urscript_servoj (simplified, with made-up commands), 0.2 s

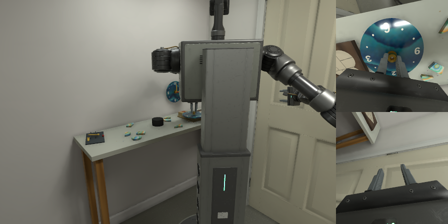R joints -53 25 55 136 -31 6 144, 311 -480 234, 97 16 -17, 17 3 99, 48. L joints 86 -5 -112 55 -70 8 165, 595 34 71, 1 0 -100, -23 97 0, 22. Torso joints 797. Base. Camera -994 248 504, 96 -1 -26, -1 -100 -2
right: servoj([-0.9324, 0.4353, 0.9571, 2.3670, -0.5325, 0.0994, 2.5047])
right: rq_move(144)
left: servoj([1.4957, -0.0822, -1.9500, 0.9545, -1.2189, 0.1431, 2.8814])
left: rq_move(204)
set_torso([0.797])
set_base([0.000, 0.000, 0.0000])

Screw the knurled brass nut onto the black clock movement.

left: servoj([1.4899, -0.0850, -1.9529, 0.9473, -1.2145, 0.1414, 2.8781])
left: rq_move(254)
set_base([0.000, 0.000, -0.0001])
